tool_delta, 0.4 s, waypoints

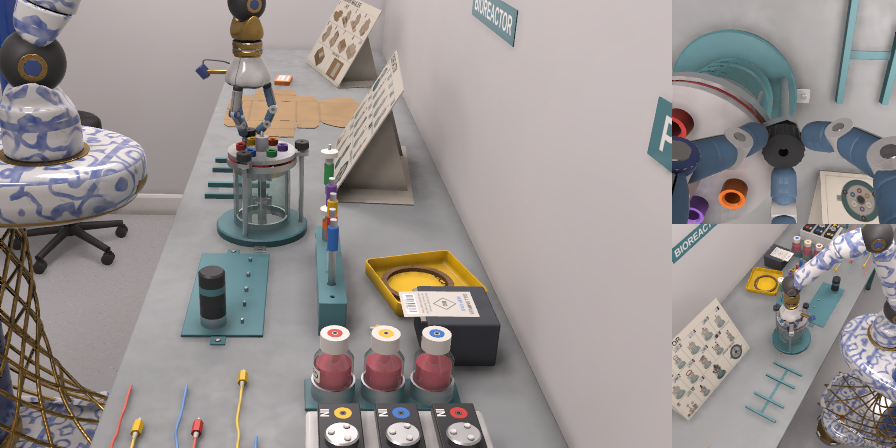R -166 473 1527, 0 100 -1, 44 1 90, 26, tips 0 -21 147, 19 11 146, -19 11 147. Base. Camera 668, 1 41 91, 100 -3 0

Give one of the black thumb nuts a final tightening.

R499501504500500501482t500507498i493496497m508496497 B500500500
